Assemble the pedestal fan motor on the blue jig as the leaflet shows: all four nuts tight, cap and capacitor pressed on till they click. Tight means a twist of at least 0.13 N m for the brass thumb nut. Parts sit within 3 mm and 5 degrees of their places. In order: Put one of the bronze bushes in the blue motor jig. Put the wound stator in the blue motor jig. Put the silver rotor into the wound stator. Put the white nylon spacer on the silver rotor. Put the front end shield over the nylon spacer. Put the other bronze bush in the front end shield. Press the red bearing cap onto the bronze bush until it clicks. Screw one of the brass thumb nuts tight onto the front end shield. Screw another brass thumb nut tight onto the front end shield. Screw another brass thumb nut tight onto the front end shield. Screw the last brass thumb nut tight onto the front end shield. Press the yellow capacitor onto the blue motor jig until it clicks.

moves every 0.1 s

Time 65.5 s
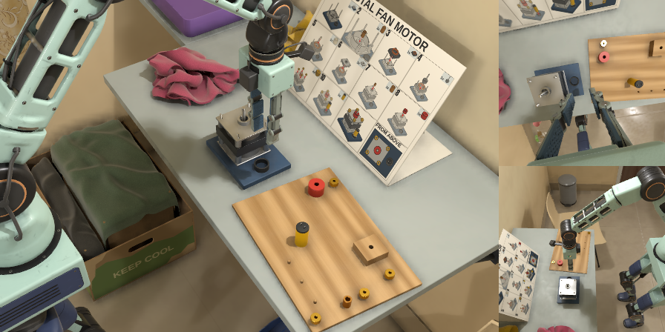C546 R509734494501600501561500420037e454613447

R522512454
R522512453
R522512453
R522512453
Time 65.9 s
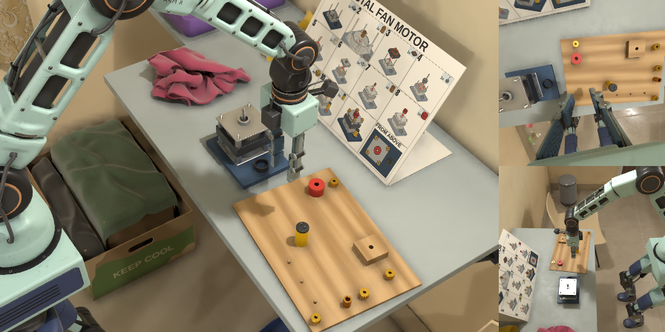C546 R519739474501600501561500421037e460614439

R523511453499500500497
R523511453
R522512453
R522512453
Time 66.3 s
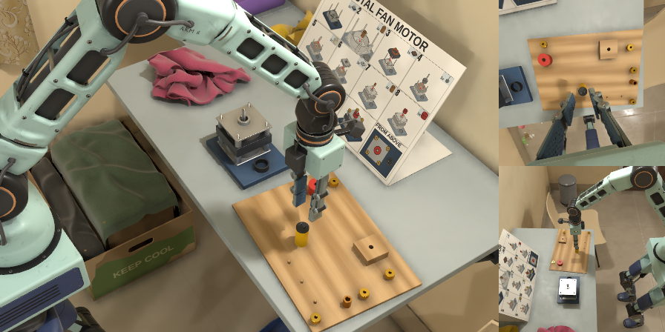C546 R529744454500600500561500421034e466617431

R523511453
R522511454
R522512454
R522512454
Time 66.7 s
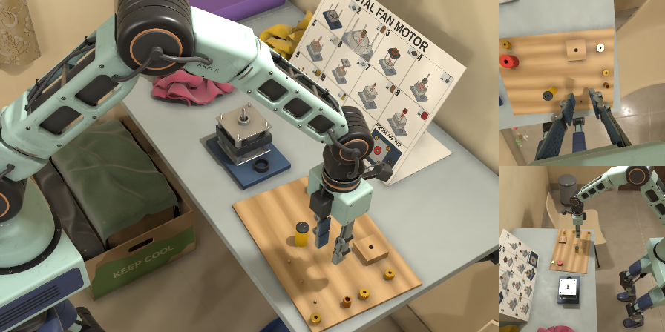C546 R539749433500600500561500421034e473623421

R519512460
R515513469
R509514482
R504514493
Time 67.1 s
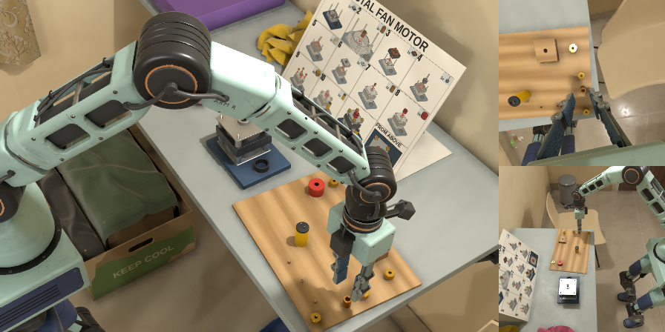C546 R546755420500600500561500421034e479629415

R501509499
hold
hold
hold
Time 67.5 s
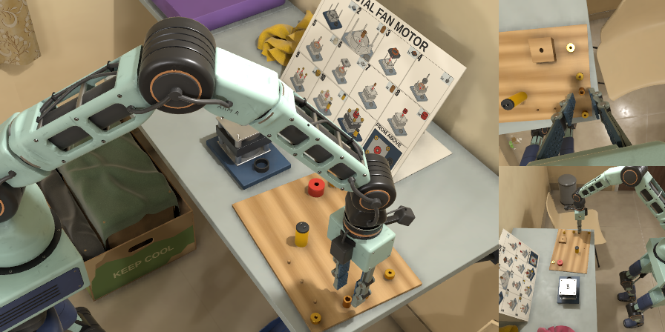C546 R546757419500600500561500420034e480630415

hold
R500503500
R500506500
R500511500
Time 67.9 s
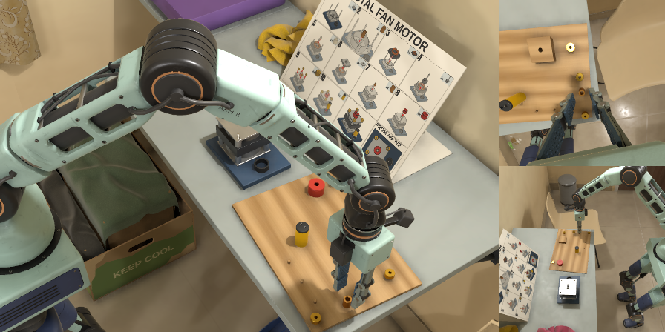C546 R546759419501600500561499420034e480631415

R500514500
R500513500
R500508500500500500488
R500504500
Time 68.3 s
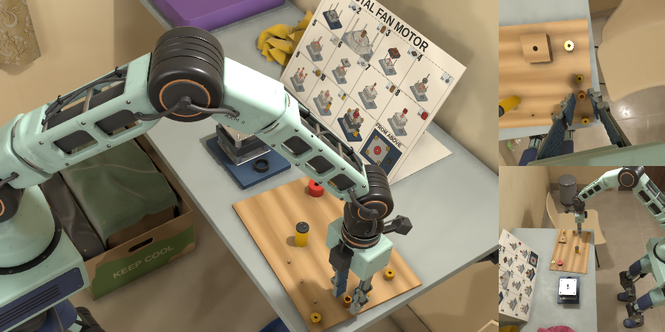C546 R546764419500600500561500420029e482634415

R500502500
hold
R499500500500500500478
hold
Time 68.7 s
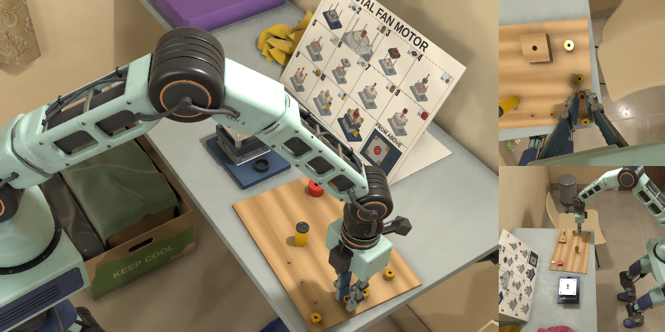C546 R546764419500600500561500420015e482634415

hold
hold
hold
hold
R500493500
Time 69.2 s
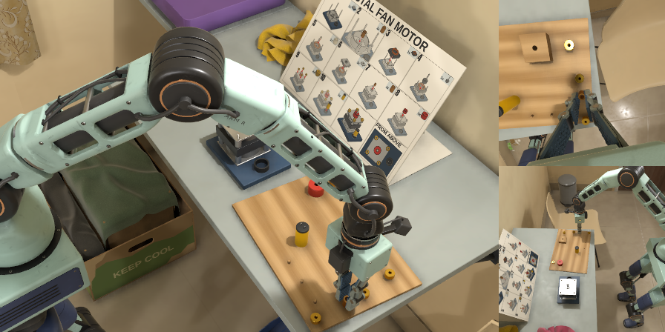C546 R546764419500600500561500420014e482634415

R500486502
R496479510
R490475520
R484478533
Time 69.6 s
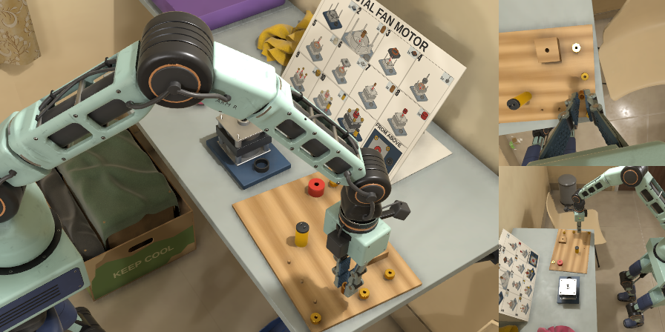C546 R544756424501600500561499421014e478628417

R480483542
R478487546
R478487546
R478487545
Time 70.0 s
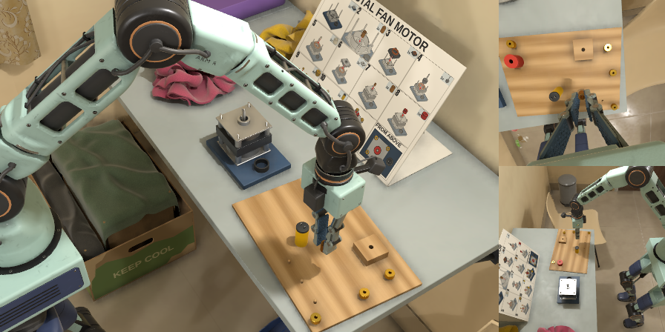C546 R535749443501600499561499420014e471621427

R478486546
R478486546
R478486546
R478487546
